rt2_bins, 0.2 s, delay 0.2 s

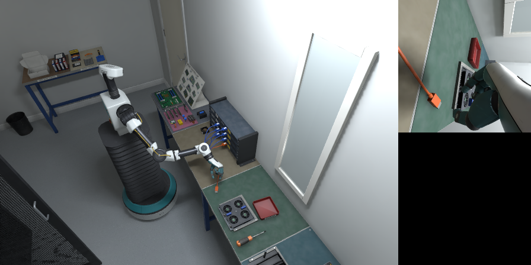R 384 -719 94, -43 -51 -75, 77 -64 0, 20, tips 15 22 124, 15 71 125, 7 44 74, -10 40 66, -21 39 60. Base. Camera -155 -1609 1564, 31 64 -70, 87 -49 -6

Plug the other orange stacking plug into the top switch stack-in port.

0 128 128 125 128 128 128 202 128 128 128 128 128 128 128 128 128 128 128 128 128 128 128 128 128 128
